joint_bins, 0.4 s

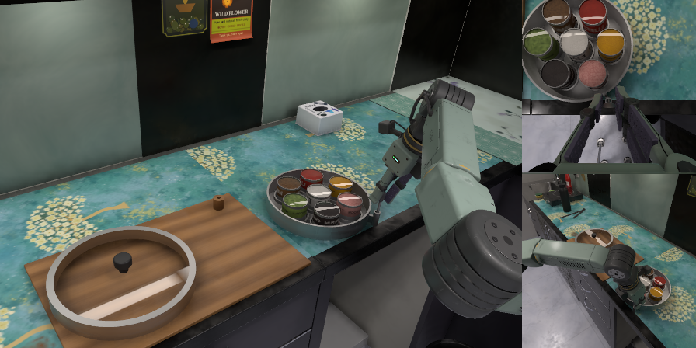R joints -65 105 73 122 84 84 -54, 689 -10 921, 34 -4 -94, -12 -99 0, 20. Torso joints 579. Camera 310 769 1440, 59 -63 -51, -70 -71 7

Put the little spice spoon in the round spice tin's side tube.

128 128 128 128 128 128 128 80 128
